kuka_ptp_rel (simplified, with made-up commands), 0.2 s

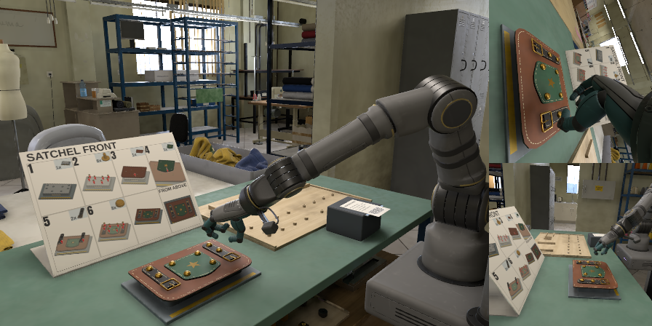R joints -92 27 -41 102 -41 23 52, 409 387 90, 33 -17 -93, 78 60 16, 12, tips 14 22 91, 14 56 92, 5 37 62. Torso joints 505. Base. Camera -171 876 450, 70 -67 -24, -69 -72 -1

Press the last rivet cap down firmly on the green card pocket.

PTP_REL {A1 -5.58, A2 5.10, A3 -4.04, A4 -1.37, A5 -2.33, A6 6.03, A7 8.32}
GRIP(12.0)
